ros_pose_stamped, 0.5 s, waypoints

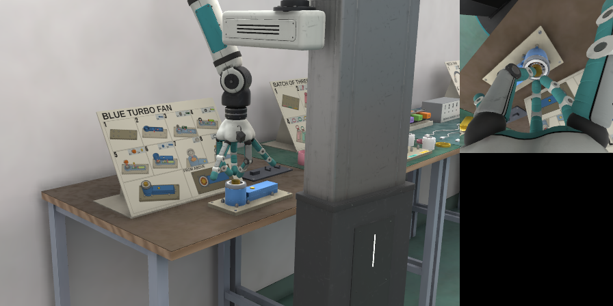R 232 116 103, -1 0 -100, 99 10 -1, 14, tips 0 -15 146, 113 -36 129, 9 12 146, -8 12 146, -110 -36 132. Base. Camera -951 1024 518, 78 -58 -24, -60 -80 1
pose: {position: {x: 0.2319, y: 0.1160, z: 0.1026}, orientation: {x: -0.669, y: -0.743, z: 0.003, w: 0.002}}
gripper: {position: 0.0135}
thumb: {thumb_x: 0.0000, thumb_y: -0.0147, thumb_z: 0.1465}
index: {index_x: 0.1128, index_y: -0.0364, index_z: 0.1290}
middle: {middle_x: 0.0086, middle_y: 0.0121, middle_z: 0.1463}
ring: {ring_x: -0.0084, ring_y: 0.0122, ring_z: 0.1465}
little: {little_x: -0.1104, little_y: -0.0355, little_z: 0.1315}
base: {forward: 0.0000, left: 0.0000, turn_left: 0.000}

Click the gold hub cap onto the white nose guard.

pose: {position: {x: 0.2655, y: 0.1327, z: 0.1712}, orientation: {x: -0.669, y: -0.743, z: 0.000, w: -0.001}}
gripper: {position: 0.0497}
thumb: {thumb_x: 0.0000, thumb_y: -0.0339, thumb_z: 0.1465}
index: {index_x: 0.1131, index_y: -0.0371, index_z: 0.1287}
middle: {middle_x: 0.0198, middle_y: 0.0279, middle_z: 0.1461}
ring: {ring_x: -0.0201, ring_y: 0.0280, ring_z: 0.1462}
little: {little_x: -0.1141, little_y: -0.0368, little_z: 0.1277}
base: {forward: -0.0001, left: 0.0000, turn_left: 0.000}
